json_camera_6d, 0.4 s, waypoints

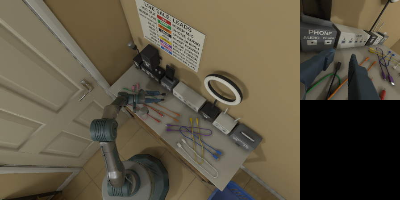R 62 -3 1221, 98 3 20, 7 88 -48, 40. Base. Camera 2046, -14 -37 -92
{"arm": {"position": [0.062, -0.003, 1.221], "rotation": [0.194, -0.482, -0.854, 0.071, 0.876, -0.478], "gripper": 0.040}, "base": [0.000, 0.000, 0.000]}

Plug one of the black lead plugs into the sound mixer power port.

{"arm": {"position": [0.071, -0.003, 1.233], "rotation": [0.193, -0.485, -0.853, 0.052, 0.873, -0.485], "gripper": 0.040}, "base": [0.000, 0.000, 0.000]}
